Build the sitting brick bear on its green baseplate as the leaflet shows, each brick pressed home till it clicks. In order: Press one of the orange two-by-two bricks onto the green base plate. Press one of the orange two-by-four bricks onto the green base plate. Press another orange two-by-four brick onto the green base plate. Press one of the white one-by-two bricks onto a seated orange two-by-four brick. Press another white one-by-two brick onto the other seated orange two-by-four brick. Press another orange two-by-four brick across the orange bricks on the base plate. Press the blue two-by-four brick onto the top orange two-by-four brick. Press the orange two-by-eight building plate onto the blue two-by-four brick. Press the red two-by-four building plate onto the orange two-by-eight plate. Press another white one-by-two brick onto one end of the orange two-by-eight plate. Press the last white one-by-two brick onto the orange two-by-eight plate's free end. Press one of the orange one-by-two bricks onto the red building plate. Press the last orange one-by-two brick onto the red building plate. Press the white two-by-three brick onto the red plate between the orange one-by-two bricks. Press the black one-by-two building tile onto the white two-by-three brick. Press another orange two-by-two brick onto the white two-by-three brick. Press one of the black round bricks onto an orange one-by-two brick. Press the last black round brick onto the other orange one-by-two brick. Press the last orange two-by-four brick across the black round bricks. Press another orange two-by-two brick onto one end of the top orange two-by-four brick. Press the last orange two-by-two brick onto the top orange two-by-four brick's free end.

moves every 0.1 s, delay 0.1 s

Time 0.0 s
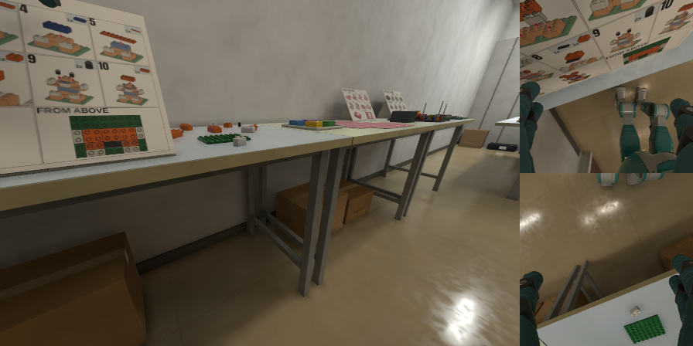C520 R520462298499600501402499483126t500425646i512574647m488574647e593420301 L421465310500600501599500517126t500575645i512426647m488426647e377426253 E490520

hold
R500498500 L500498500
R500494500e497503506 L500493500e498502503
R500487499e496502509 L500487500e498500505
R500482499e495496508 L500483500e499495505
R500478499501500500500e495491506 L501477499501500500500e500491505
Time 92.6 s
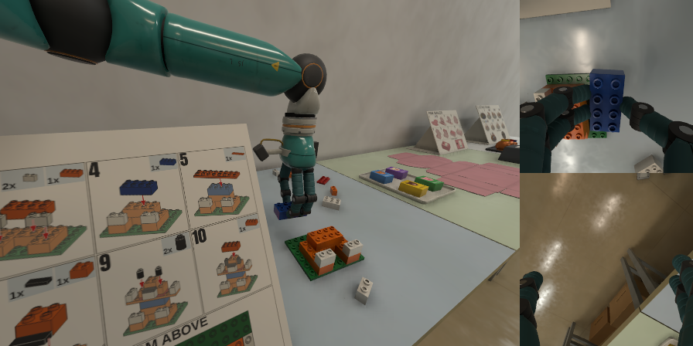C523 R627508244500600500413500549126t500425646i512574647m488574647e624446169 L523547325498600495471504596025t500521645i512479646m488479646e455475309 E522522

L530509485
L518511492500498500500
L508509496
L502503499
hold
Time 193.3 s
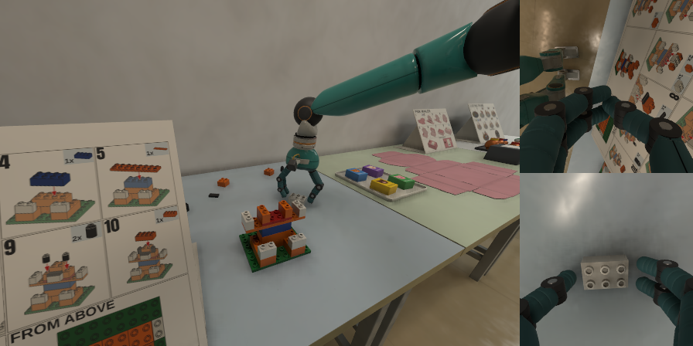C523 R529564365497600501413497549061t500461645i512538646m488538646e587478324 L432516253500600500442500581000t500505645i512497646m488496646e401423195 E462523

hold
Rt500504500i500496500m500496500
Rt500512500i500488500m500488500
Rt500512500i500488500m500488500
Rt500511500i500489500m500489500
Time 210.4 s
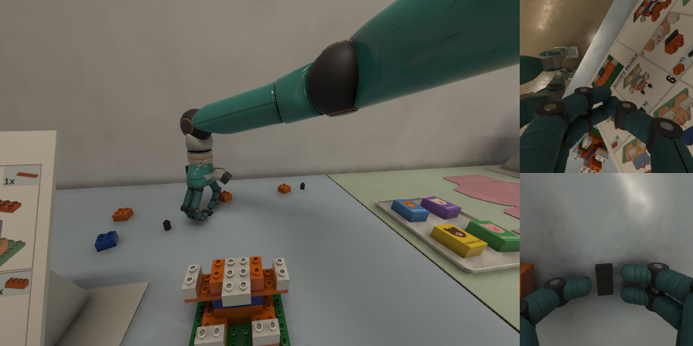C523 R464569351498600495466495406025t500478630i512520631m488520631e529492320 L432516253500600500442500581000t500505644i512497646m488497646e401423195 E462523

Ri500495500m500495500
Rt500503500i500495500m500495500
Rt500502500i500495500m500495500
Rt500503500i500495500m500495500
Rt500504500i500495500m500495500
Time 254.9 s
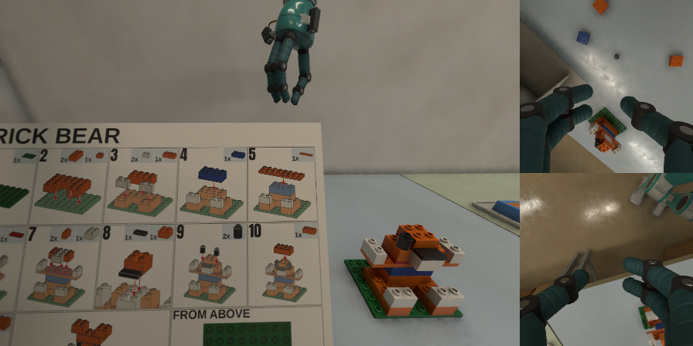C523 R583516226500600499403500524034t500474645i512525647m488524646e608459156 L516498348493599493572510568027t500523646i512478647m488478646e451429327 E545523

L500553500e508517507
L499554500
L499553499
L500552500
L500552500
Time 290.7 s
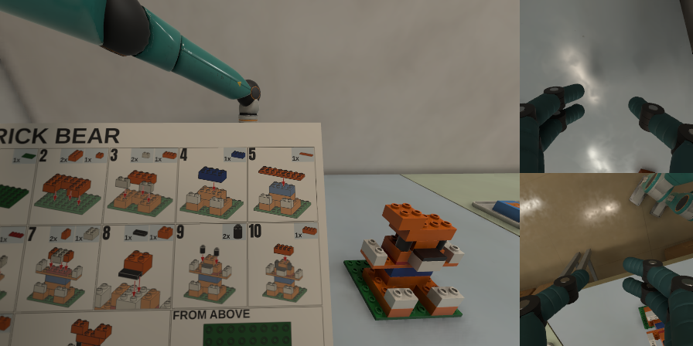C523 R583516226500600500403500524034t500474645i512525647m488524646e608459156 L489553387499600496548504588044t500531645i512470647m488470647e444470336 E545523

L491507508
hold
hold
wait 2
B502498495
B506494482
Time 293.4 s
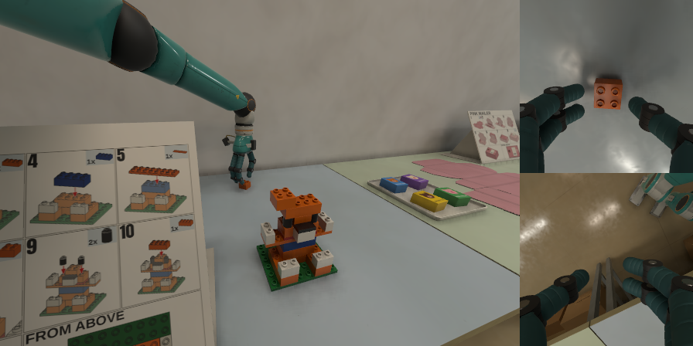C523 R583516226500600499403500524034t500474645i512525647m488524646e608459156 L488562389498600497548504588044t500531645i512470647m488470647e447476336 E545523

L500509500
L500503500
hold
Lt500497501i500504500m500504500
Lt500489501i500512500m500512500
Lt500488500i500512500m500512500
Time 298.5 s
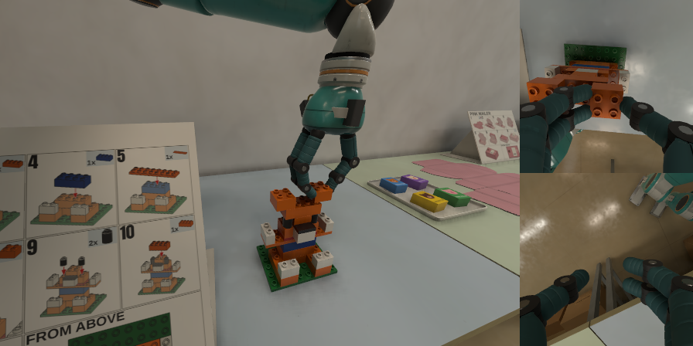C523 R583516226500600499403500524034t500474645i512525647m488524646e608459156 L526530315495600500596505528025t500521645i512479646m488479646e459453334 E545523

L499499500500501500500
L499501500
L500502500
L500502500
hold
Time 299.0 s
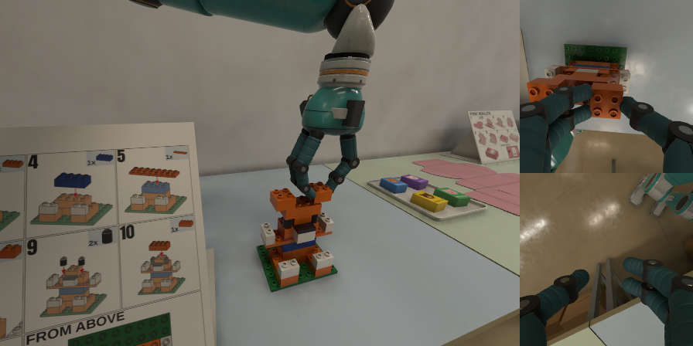C523 R583516226500600500403500524034t500474645i512525647m488524646e608459156 L526530315495600500596505527025t500521645i512479646m488479646e458454334 E545523

hold
L500503500
L500505500
L500506500t500468484i500528487m500527488
L500506500
hold
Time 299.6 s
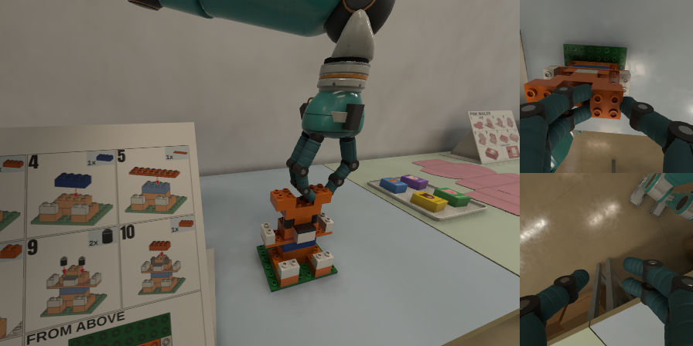C523 R583516226500600500403500524034t500474645i512525647m488524646e608459156 L526531315495600500596505527025t500521645i512479646m488479646e459454334 E545523

hold
L499502500
L499500500t500475489i500522491m500521492
Lt500491497i500508498m500507498
Lt500501500i500499500m500499500
Lt500502500i500498500m500498500
Lt500502500i500497500m500497500
Lt500503500i500496500m500496500
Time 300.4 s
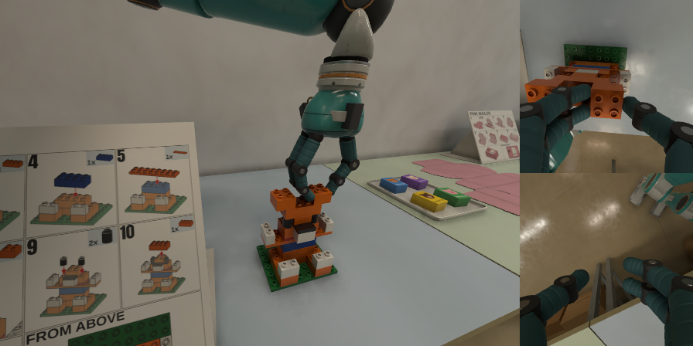C523 R583516226500600500403500524034t500474645i512525647m488524646e608459156 L526531315495600500596505527030t500524645i512477646m488477646e458454334 E545523

Lt500505500i500495500m500495500
hold
hold
hold
L500497500
L497485501
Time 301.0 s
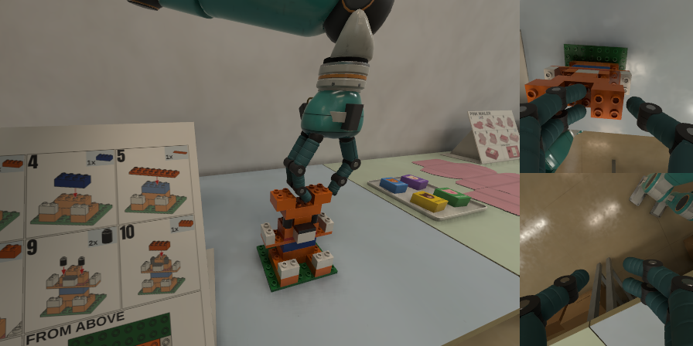C523 R583516226500600500403500524034t500474645i512525647m488524646e608459156 L525531314495600500596505527040t500529645i512472647m488472646e458454334 E545523

L492472502t500505500i500495500m500496500
L476471506t500510500i500490500m500490500
L459476509
L454482511
L457485510
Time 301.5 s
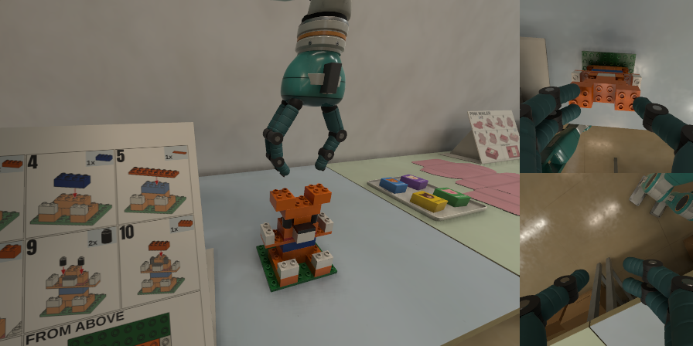C523 R583516226500600500403500524034t500474645i512525647m488524646e608459156 L515519317495600500596504527056t500537645i512464647m488464646e446448334 E545523

L466488507
L475491505
L486496503
hold
hold
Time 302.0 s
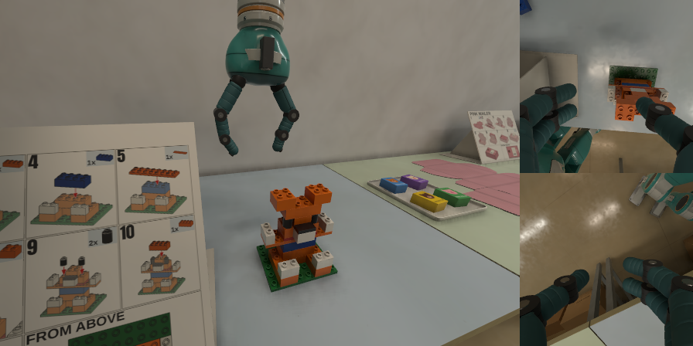C523 R583516226500600500403500524034t500474645i512525647m488524646e608459156 L499513321495600500596504527060t500539645i512462647m488462646e428445331 E545523

hold
hold
hold
hold
hold
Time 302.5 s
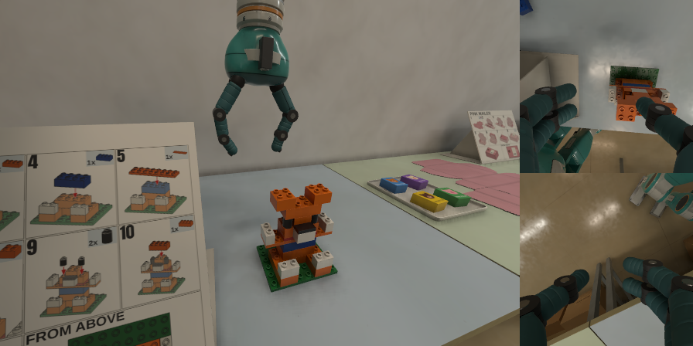C523 R583516226500600500403500524034t500474645i512525647m488524646e608459156 L499514321495600500596505527060t500539645i512462647m488462646e428445331 E545523

hold
hold
hold
hold
hold
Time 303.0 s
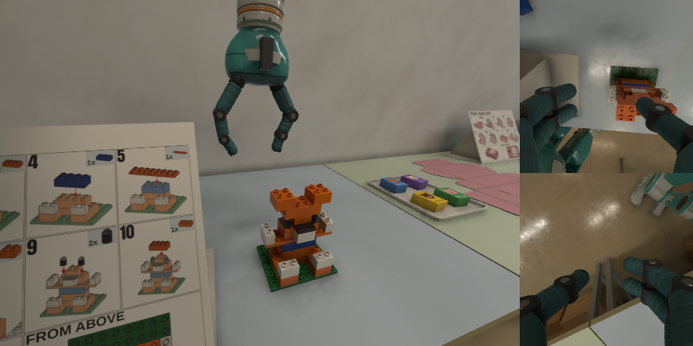C523 R583516226500600500403500524034t500474645i512525647m488524646e608459156 L499514321495600500596505527060t500539645i512462647m488462646e428445331 E545523

done
